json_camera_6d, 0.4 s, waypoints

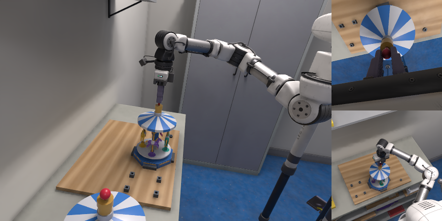R -24 -47 834, -11 91 41, 14 -39 91, 18. Base. Camera 611, 12 -90 -42
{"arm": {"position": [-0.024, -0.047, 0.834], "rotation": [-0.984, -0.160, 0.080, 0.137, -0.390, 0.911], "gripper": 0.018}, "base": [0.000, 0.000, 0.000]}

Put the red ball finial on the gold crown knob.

{"arm": {"position": [-0.024, -0.042, 0.837], "rotation": [-0.984, -0.162, 0.079, 0.138, -0.391, 0.910], "gripper": 0.013}, "base": [0.000, 0.000, 0.000]}
